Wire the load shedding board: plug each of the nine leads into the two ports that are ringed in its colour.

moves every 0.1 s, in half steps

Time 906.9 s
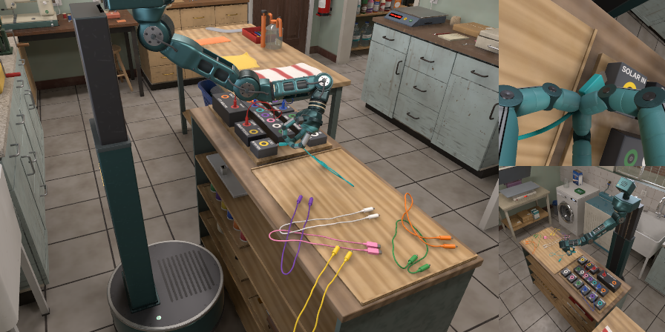C532 R537681568441581494463480591001t500490636i505503634m491505636e499633583

R509450547469454486500t500510493i490494492m513493490
R505458543475472464500
R499466536486488449500t500511492i488493490m515492488
R496472533498500441500t500512491i487492489m516491486
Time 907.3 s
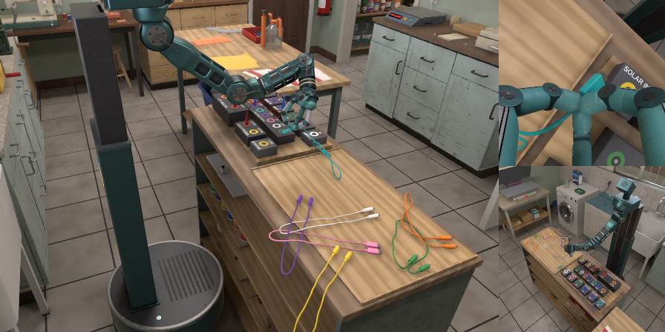C532 R539671576466588467442508581001t500490636i505503634m491505636e488644594

R494476532509504439500t500513490i486492487m517490485
R494480536516506438500
R494480543520508439500
R492480553523506442500
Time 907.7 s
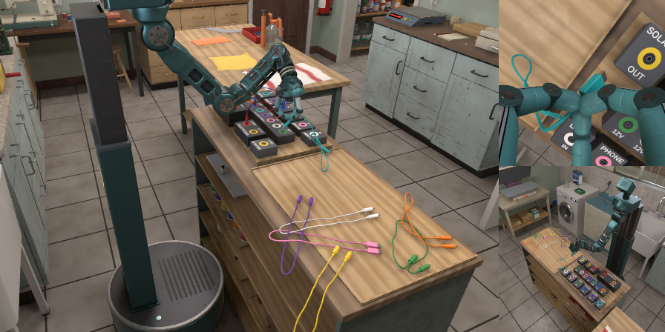C532 R540667584504597475451524584001t500490636i505503635m491505637e476655596

R490480563525504443500t500512491i487493489m515491487
R485484580527500444500t500509493i490494492m513493490
R481486598527494448500
R477490607522486455500
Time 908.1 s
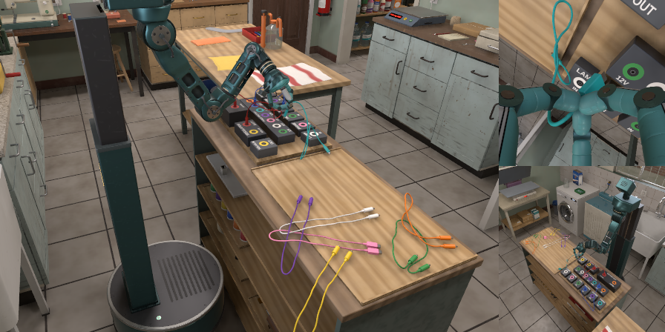C532 R538662603549587496463525590001t500490636i505503635m491505637e461663598

R475496611517480464500
R474502614514476469500t500510493i489494491m513492489
R473506612510472474500i490494492m513493490
R469508610505468476500t500511492i489493490m514492488
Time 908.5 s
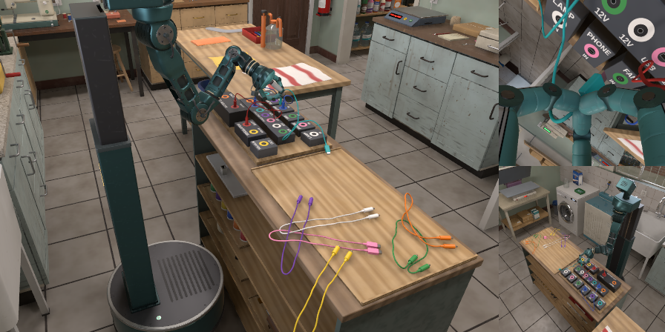C532 R532662628568572515454526585001t500490637i505503635m491505637e448667600

R465510609503466477500t500512491i487492489m516491486
R459518604500464478500t500510493i490494492m513493490
R452526599498462482500t500511492i488493490m514492488
R443538589494462487500t500512491i487492489m516491486
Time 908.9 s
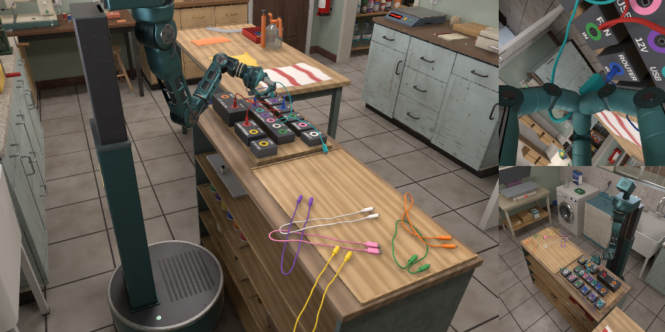C532 R524665652572561533438535570000t500490637i505503635m491505637e439670598

R440548575492466493500t500514490i485492487m517490485
R457554550490476498500
R477554525489486500500t500512491i487492489m516491486
R492534510493492502500t500511492i488493490m515492488
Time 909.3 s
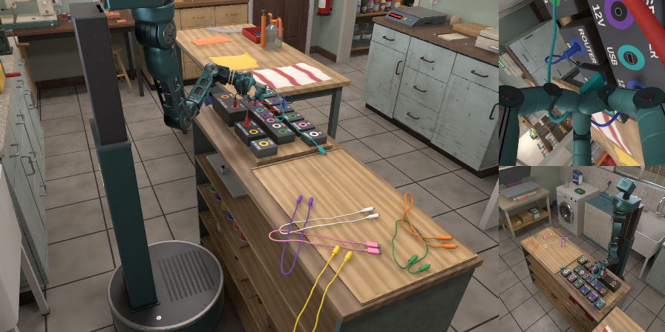C532 R514676664567561542428542555000t500490637i505503635m491505637e434671594

Rt500510492i489494491m513492489
R501500498
hold
hold
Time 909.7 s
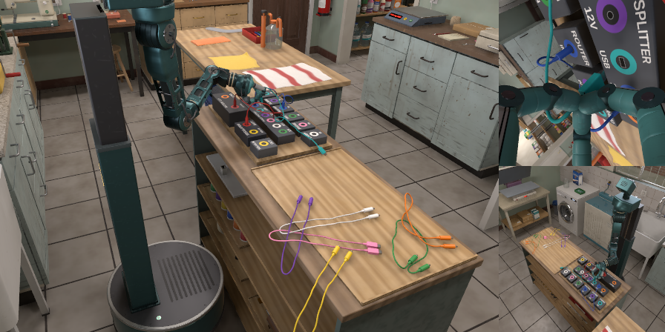C532 R514678664566562542427542554000t500490637i505503635m491505637e434671594

hold
R504510501492496514500
R508518501484492530500
R511520500481490538500t500511492i488493490m514492488
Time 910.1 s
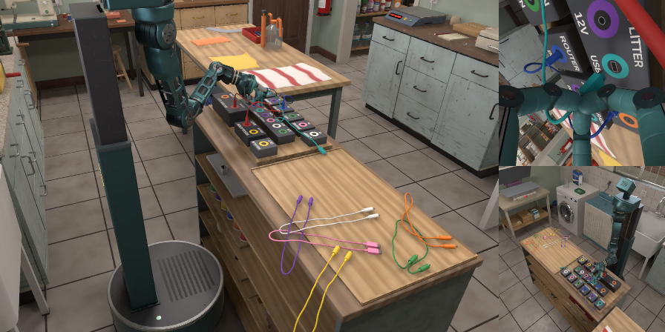C532 R514681664555574539419535548000t500490637i505503635m491505637e437670597

R508520501482492536500i489494491m513492489
R506516502489494522500
R502508505
R500506504
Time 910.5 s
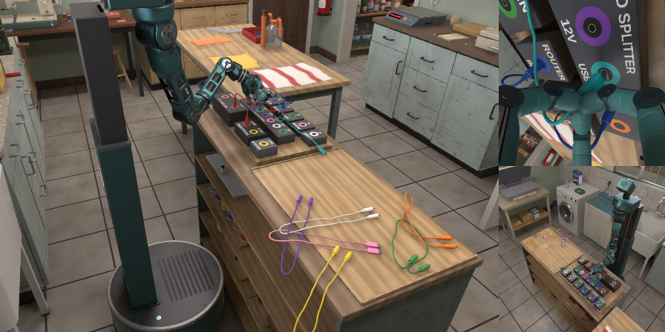C532 R515684665543583536413526543000t500490637i505503635m491505637e442668602

R500506506
R500506506
R502506507
R502508507
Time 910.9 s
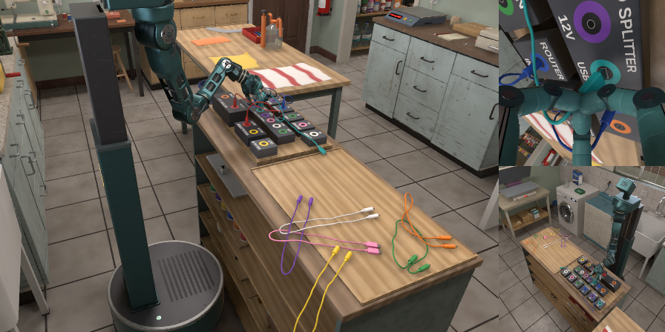C532 R515685666543583536414526543000t500490637i505503635m491505637e442668602

R502506505t500512491i488493489m515491487
R499506502t500513490i486492488m517490485
R499508497t500514489i485491486m518490483
R500510496
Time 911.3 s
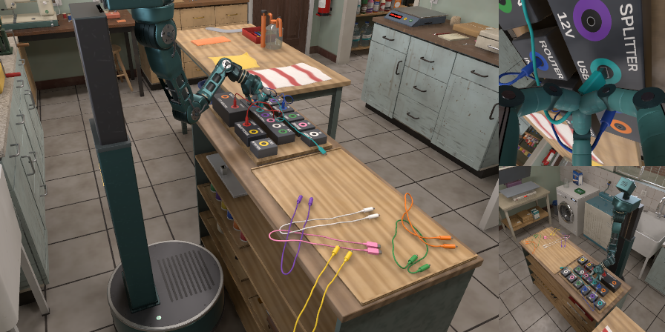C532 R515685667543582536414527543000t500490637i505503635m491505637e442668602

hold
R499512497
hold
hold
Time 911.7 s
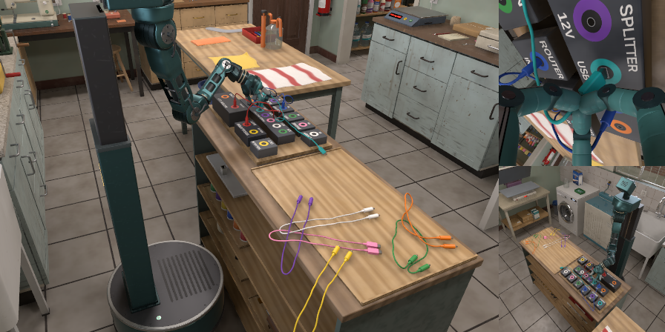C532 R515685667544582537414527543000t500490637i505503635m491505637e442668602

R498510495496502505500t500516487i482490483m520488480
R496510494493502508500t500519484i479488479m524486476
R494512493493500508500i479488478m524486475
R493512491493500508500t500519483i479488477m524486474
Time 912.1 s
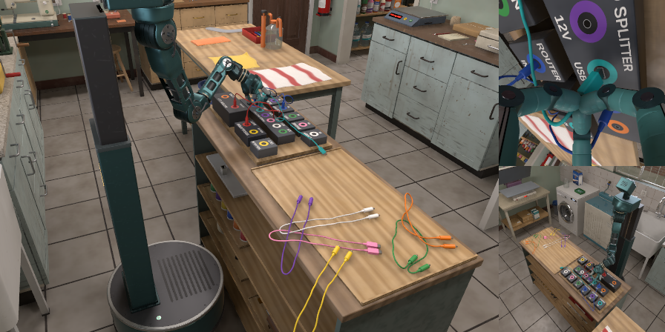C532 R514685666541585534413525542000t500490637i505503635m491505637e443667603

R493512491493500508500
R495512491493500508500
R496510494493500508500
R496510494494500509500
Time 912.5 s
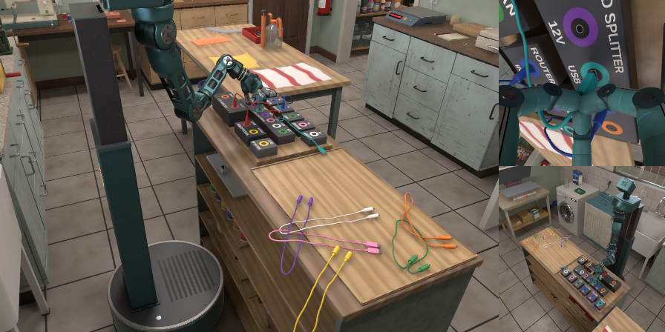C532 R513685665537588530412523541000t500490637i505503635m491505637e443667605

R496514494
R494520493
R496524494
R498528495
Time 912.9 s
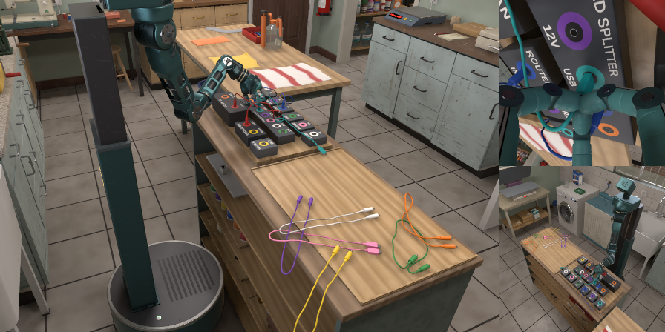C532 R512687664536588530412522541000t500490637i505503635m491505637e443667604

R501524498
R498522499
R498514499
R498506499
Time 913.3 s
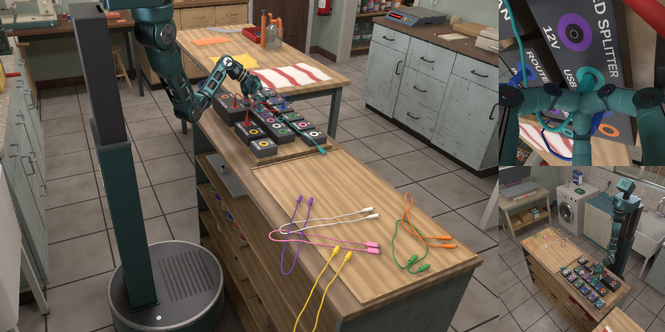C532 R512687664536588530411522541000t500490637i505503635m491505637e443667604

hold
hold
R498506499
hold
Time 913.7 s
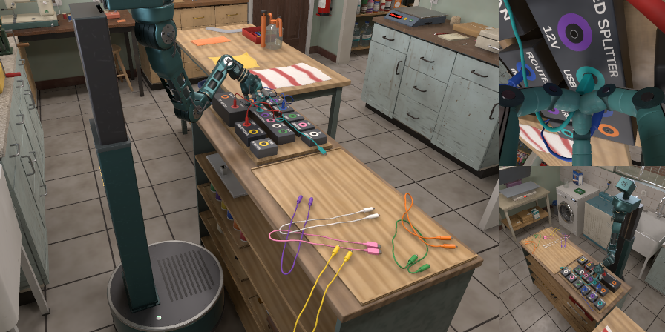C532 R512687664535589530411521541000t500490637i505503635m491505637e443667604

Rt500519484m524486475
R498504499t500513489i486492485m518490483
Rt500500496i500500496m504498494
R498502499t500491499i512507500m493504498
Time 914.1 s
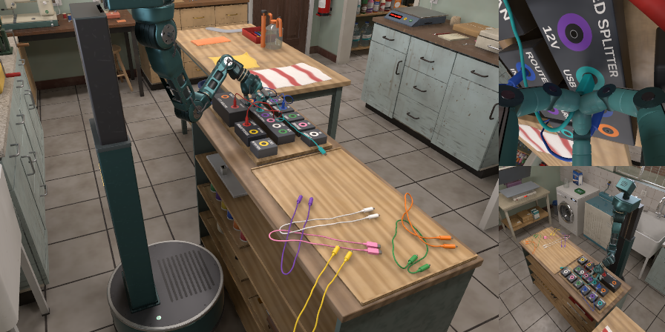C532 R512687664535589530411521541001t500490636i505503634m491505636e443667604

R498498499t500489500i514508502m491505500
R501492498t500488501i512507503m489506501
R501490498t500495501m494503502
R500486500t500499500m498501500
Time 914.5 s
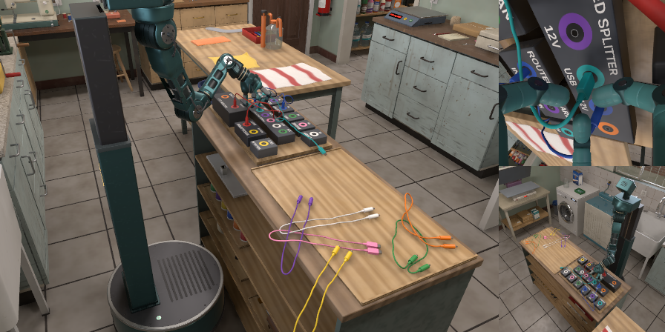C532 R512685664535589529411521541026t500478636i518510636m482511636e444667604

R498480499t500502500
R495466496
R490452492
R487434489
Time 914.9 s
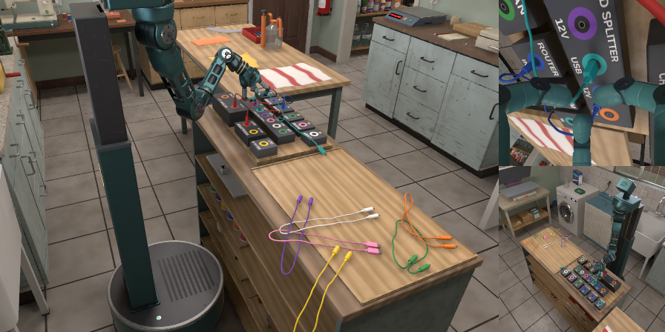C532 R511677662535589529411521541025t500480636i518510636m482511636e445666606

R487428489
R492454493
R496484499
hold
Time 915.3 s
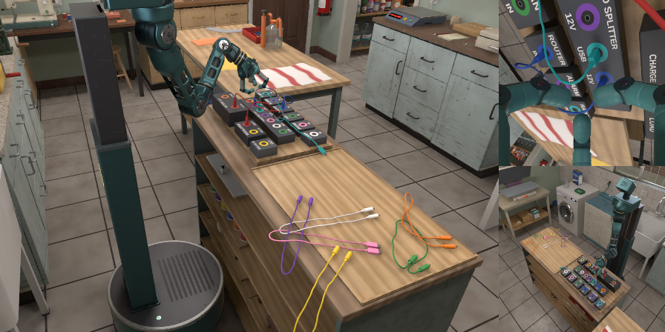C532 R509668661535589529411521541025t500480636i518510636m482511636e446664610

hold
R508476490504504495500t500498500i501501500m499501500
R520454478508508490500
R543466452502514494500
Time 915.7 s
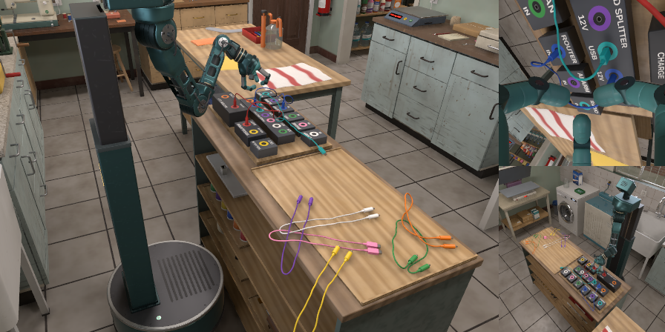C532 R512662658540586531414524545027t500478636i519511636m481511636e447664610

R565490429493518502500
R575504420488520508500
R577508419485522511500
R577508421483520515500
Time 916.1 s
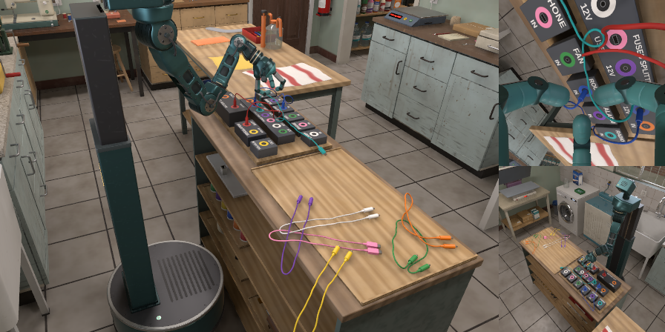C532 R528663640537591516420523556028t500478636i519511636m481511636e457661608

R575508420482518519500
R576508418482516525500
R579508420481514531500
R579508421483514538500
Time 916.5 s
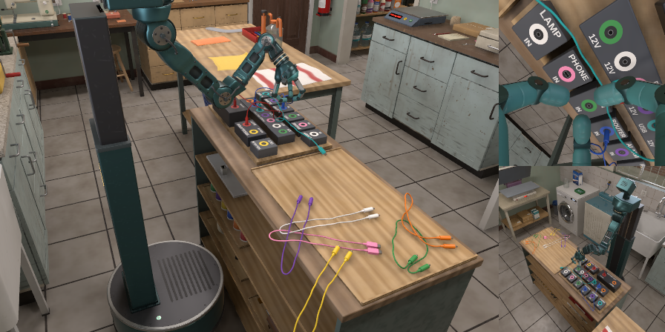C532 R543665624521598502423516561028t500478636i519511636m481511636e473653607

R579506420487514542500
R577506421495516541500
R575508420504522534500
R572508417512526518500
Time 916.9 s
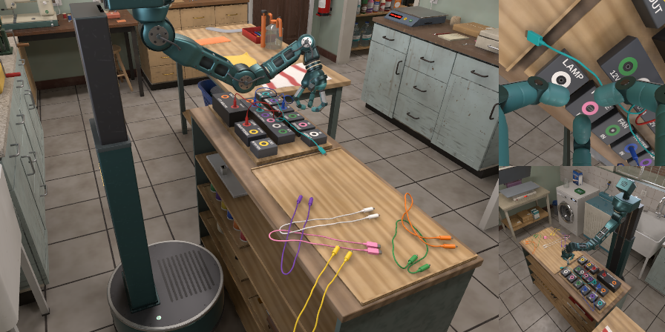C532 R561667604488599499432493573028t500478636i519511636m481511636e494634601

R569510418516526502500
R556514434516520493500
R542516454510512491500
R521510478505506493500
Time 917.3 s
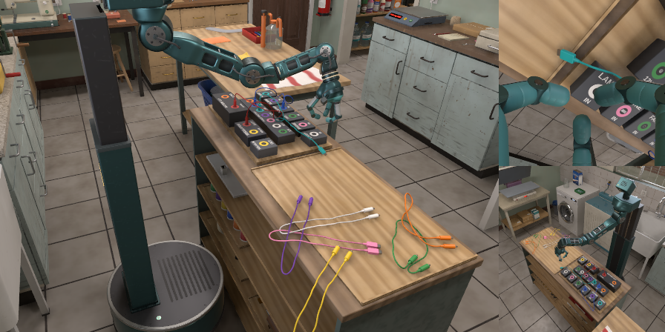C532 R572670591491599510441487580028t500478636i519511636m481511636e502624591

hold
hold
hold
R500502500
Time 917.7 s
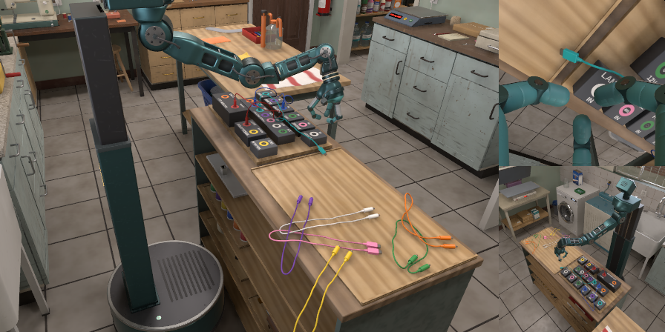C532 R572670591492599510441487580028t500478636i519511636m481511636e502625590

R500512500e500512500
R500526500e500528500
R500540500e500542500
R502548501e500546500
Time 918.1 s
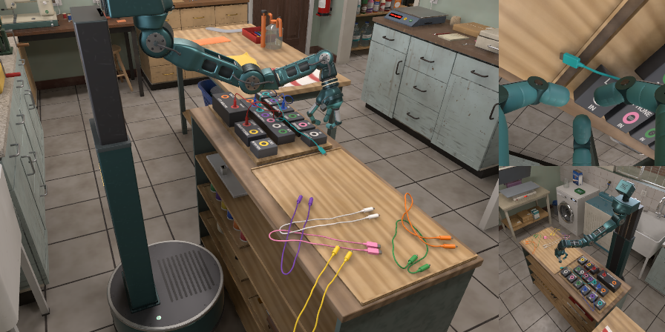C532 R572677591492599510441488580028t500478636i519511636m481511636e502630590

R502548501e500546500
R500538500e500544500
R498524499e500530500
hold
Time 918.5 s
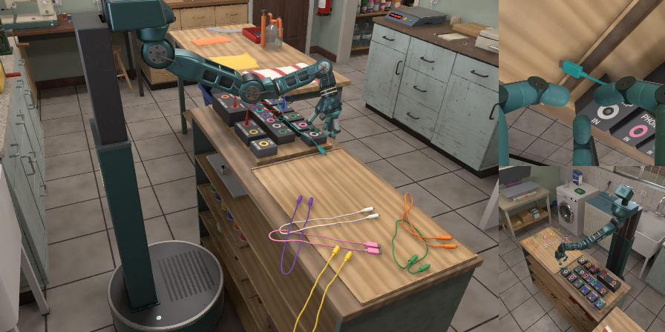C532 R572684591492599510441487580028t500478636i519511636m481511636e502639590

hold
R503510499503504503500t500498500i502501500m499501500
R505520498508508507500t500495500i505503500m496502500
R505524498510510508500
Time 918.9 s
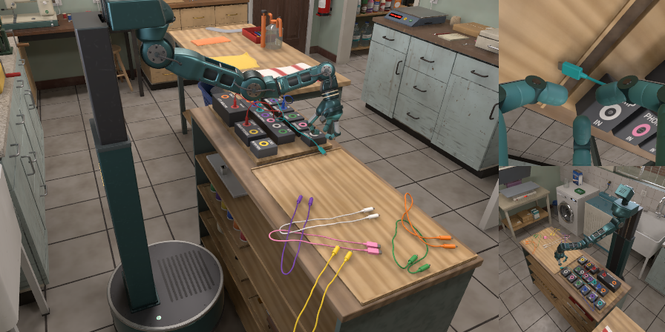C532 R572686591489598514445483582033t500475636i522512636m479512636e504636589

R503522497510508506500i503502500
R503512499m498501500
R502502501502502501500
hold
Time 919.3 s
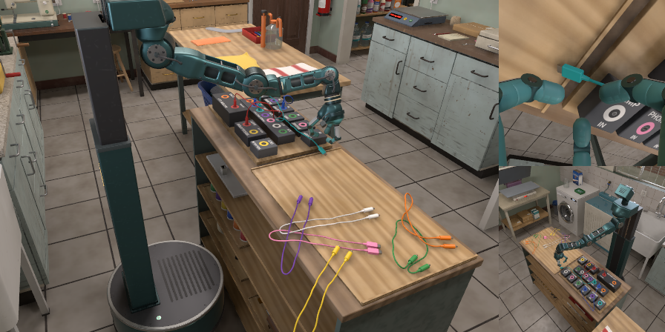C532 R573688591487598518448478583038t500473636i523514636m476514636e506632588

hold
R500502500
R498512499e498514499
R498528499e498530499
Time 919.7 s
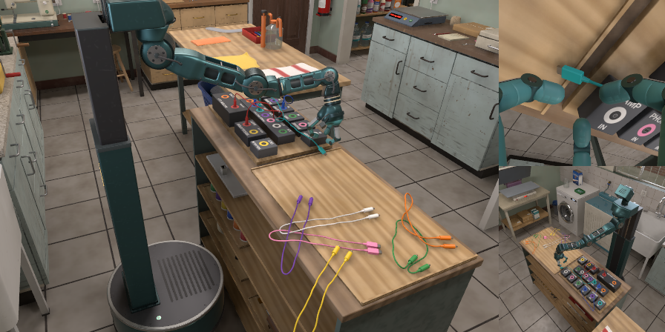C532 R573689591487598518448478583038t500473636i523514636m476514636e505633588

R500540500e500540500
R502544501e500542500
R502536501e500540500
R500524500e500528500
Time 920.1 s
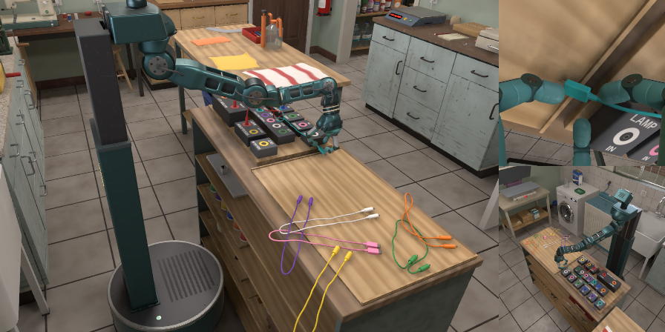C532 R573699591487598518448478583038t500473636i523514636m476514636e505642588

hold
hold
hold
hold
hold
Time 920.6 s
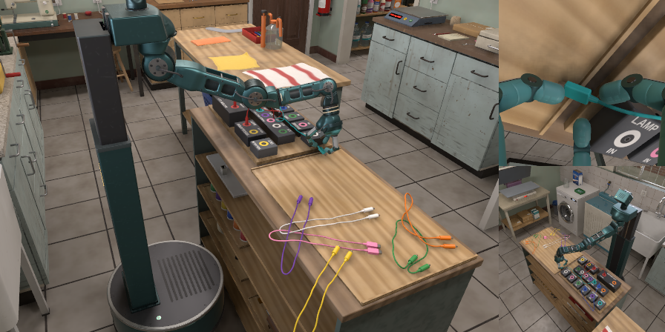C532 R573699591487598518448478583038t500473636i523514636m476514636e505643588

R497516501
R497528503
R496526505
R499518504
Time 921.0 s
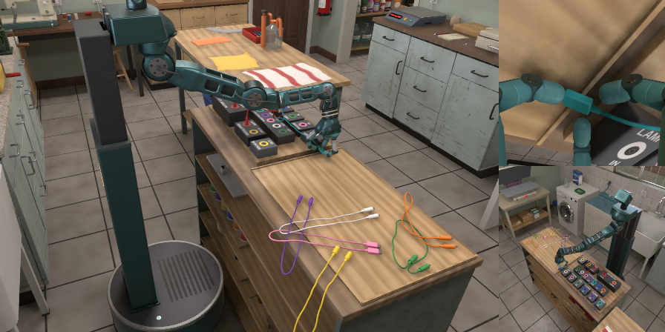C532 R572704591487598518448478583038t500473636i523514636m476514636e505645588

R499510502
hold
hold
Rt500504500i498499500m502499500
Rt500506500i496497500m504498500
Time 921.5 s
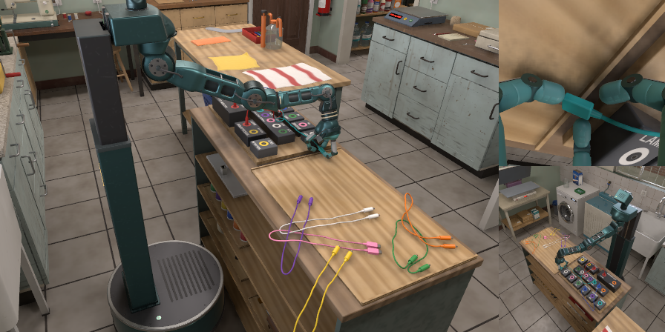C532 R572705592487598518448478583037t500473636i523513636m476514636e505645588

hold
Rt500504500i496497500m504498500
Ri496497500m504498500
Rt500497500i496497500m504498500
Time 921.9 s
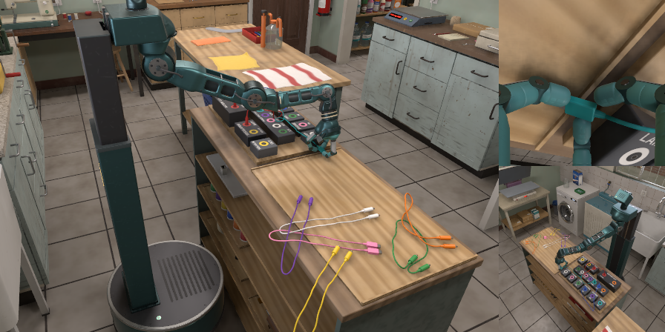C532 R572705592487598518448478583027t500479637i518511637m481511637e505645588

Ri496497500m500500499
Rt500499500i499500500m501500500
Rt500504499i497498498m503498498
Rt500506498i495497496m506496497
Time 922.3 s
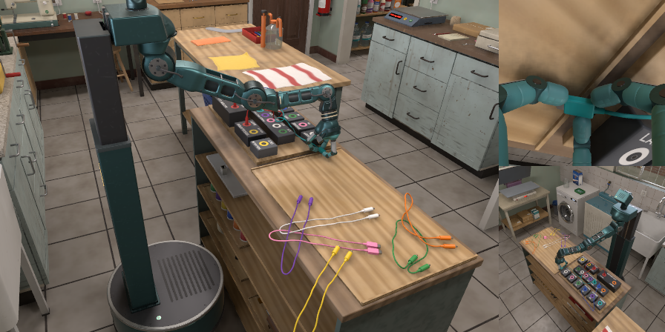C532 R572705592487598518448478583025t500477636i516509637m481511636e505645588

Rm507496496
hold
Ri497498498m505497497
R503494499
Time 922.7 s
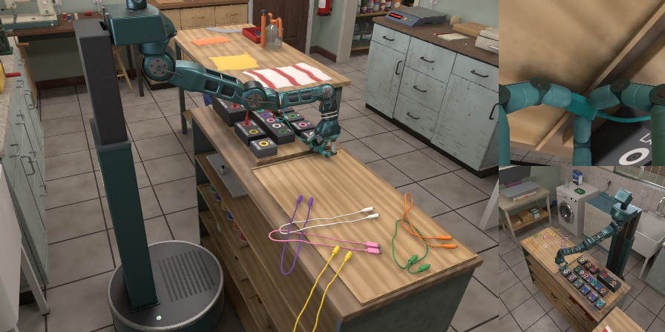C532 R572705592487598518448478583022t500480636i515509636m482510636e505645588

R503488497m505497497
R507482494
R509480493m506497497
R506486496
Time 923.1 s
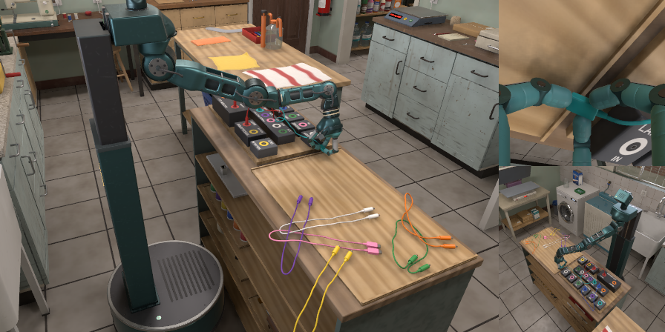C532 R574702591487598518448478583021t500481635i515509636m482510636e506642587

R501494498m506497496
Ri496498497m505497497
hold
R499500497497502501500t500501499i495497497
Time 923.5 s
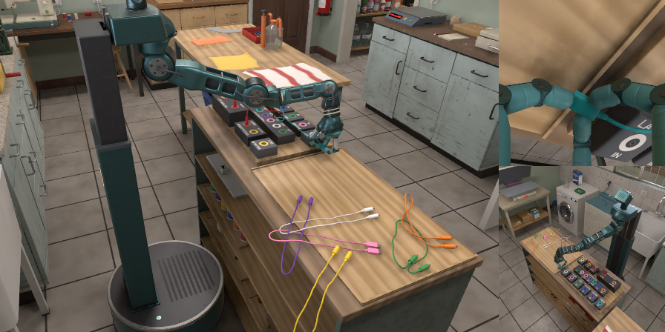C532 R574701590487598518448478583021t500482635i516509636m483510636e506642587

R495498479491508501500
R490496460483514500500
R475502445469522496500
R462508438457528494500t500502499i494497496m506497496
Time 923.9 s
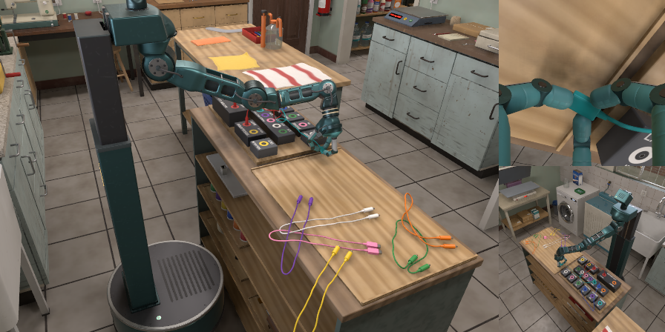C532 R571701582490599506457490590021t500482635i516509636m483510636e504647587

R458514438456532487500
R463514440459532479500
R479520449470526477500
R497522460483518478500
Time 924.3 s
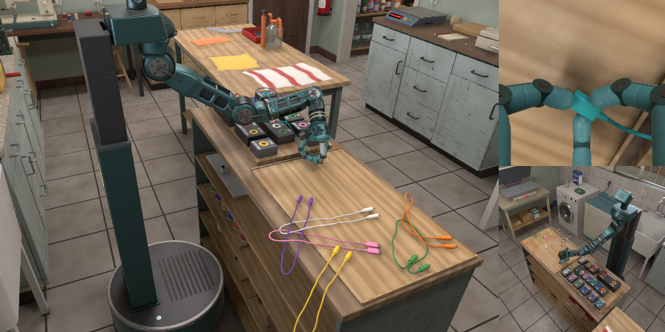C532 R564704569501598479479521596020t500482634i516509636m483510636e496662588

R503518475493510486500
R501512492
R500506500
hold
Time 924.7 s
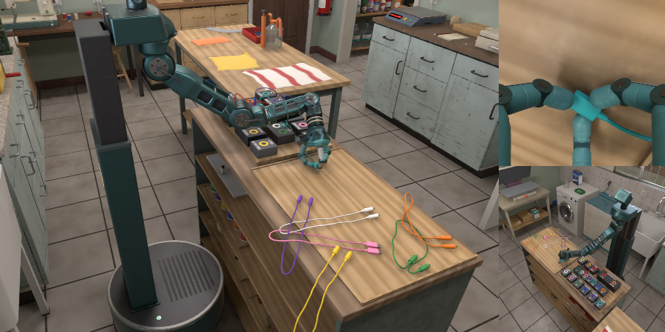C532 R565707565506597475485525596020t500482634i516509636m483510636e494664588

hold
hold
Rt500501500i495498497m505498497
Rt500501500i498499499m502499499
Rt500499500i501500500m499500500
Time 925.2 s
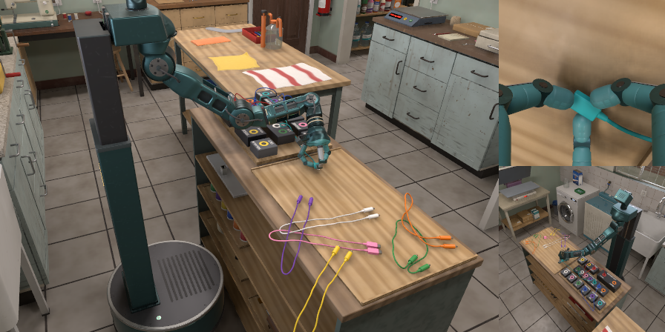C532 R565707565506597475485525596020t500482635i516509636m483510636e494664588

Rt500498500i501501500m499501500
Rt500497500i502501500m498501500
Rt500497500i503502500m497502500
Rt500495500i505503500m495503500
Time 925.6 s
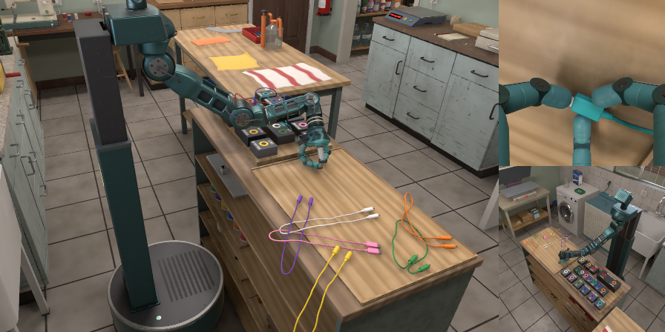C532 R565707565506597475485525596025t500480635i517510636m481511636e494664588

Rt500495501i505503500m496502500
Rt500496501
Rt500497501
R500498500i501501501
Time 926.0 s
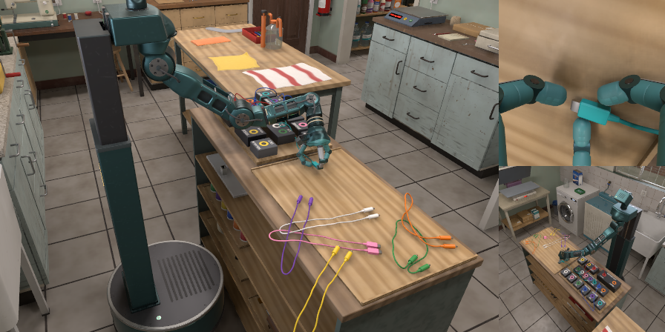C532 R565707565506597475485525596034t500475636i522513636m477513636e494664588

R500488500t500499501
R499478504498500499500
R496470516488496497500
R494466532477490497500t500503500i497499500m502499500
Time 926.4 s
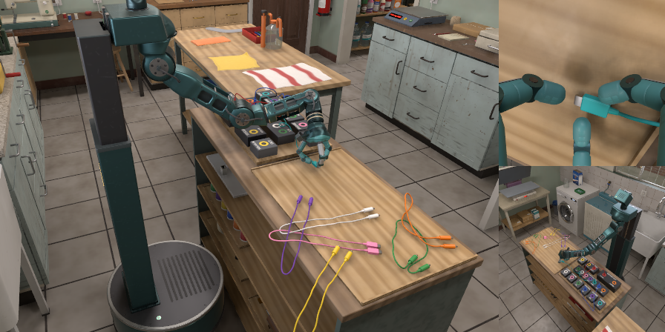C532 R565702567507596472484529594036t500474637i523513637m477513636e493664589

R490468546473490498500t500502499i498499499
R491472550473490498500t500504498i495497497m504498498
R494482532483494500500t500499500i499500500m500500501
R498494510494498500500t500501500i498499499m502499499
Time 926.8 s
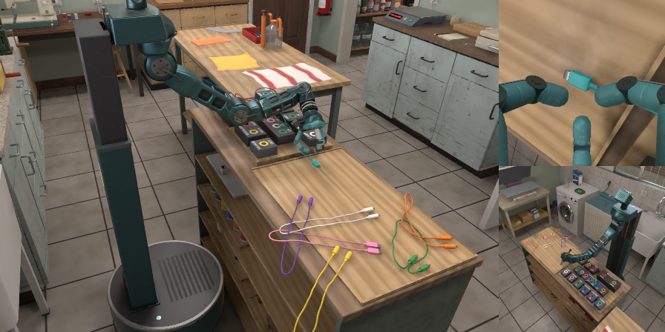C532 R563696575511589456478545586029t500477635i519511635m480512635e491665597

Rt500500501i500500501m501500501
Rt500501500i499499500m502499500
Rt500503498i496498498m504498498
Rt500501500i499500500m501500500
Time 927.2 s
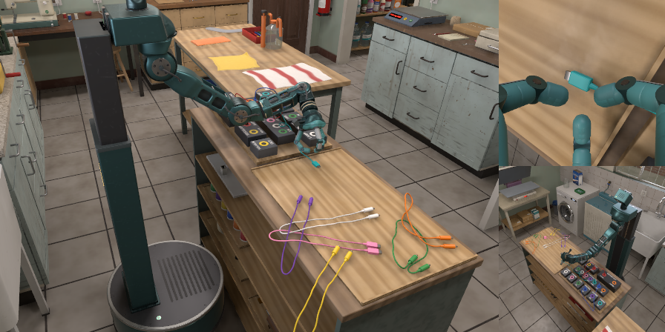C532 R563696575511589456478546586027t500477636i518511635m481511636e491665597

R501506498500492500500i501501501m499500501
R501518492500478500500
R498526488500468500500t500500501
R498526488500464500500
